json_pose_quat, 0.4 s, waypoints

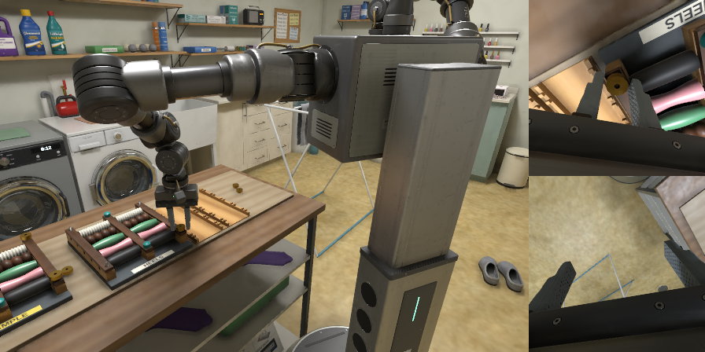R 339 -187 453, 0 0 -100, 0 100 0, 110. L 217 522 78, 0 0 -100, 23 97 0, 31. Base. Camera -610 589 582, 85 -34 -40, -36 -93 1
{"right": {"position": [0.339, -0.187, 0.453], "rotation": [0.001, 0.000, 1.000, 0.001], "gripper": 0.110}, "left": {"position": [0.217, 0.522, 0.078], "rotation": [0.002, 0.116, 0.993, -0.001], "gripper": 0.031}, "base": [0.000, 0.000, 0.000]}

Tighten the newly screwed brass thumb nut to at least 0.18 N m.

{"left": {"position": [0.218, 0.521, 0.078], "rotation": [0.002, 0.086, 0.996, -0.001], "gripper": 0.012}}
